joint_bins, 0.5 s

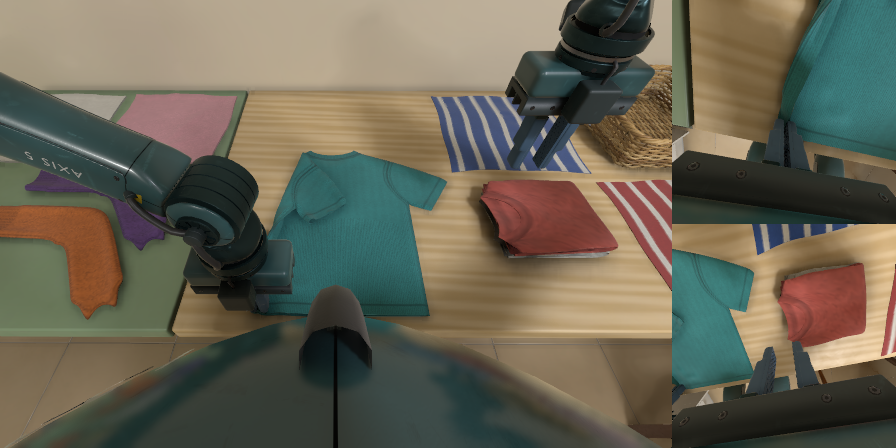R joints 112 56 -101 110 -76 93 -127, 421 -248 160, 0 0 -100, 0 -100 0, 23. L joints 107 31 -120 134 -94 66 -80, 288 107 15, 1 1 -100, 0 -100 -1, 3. Torso joints 303. Base. Head 0 52. Camera 104 0 424, 62 0 -79, 0 -100 0

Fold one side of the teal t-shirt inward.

128 128 128 128 128 128 128 54 132 125 135 128 138 131 128 11 128 128 128 128 128 128
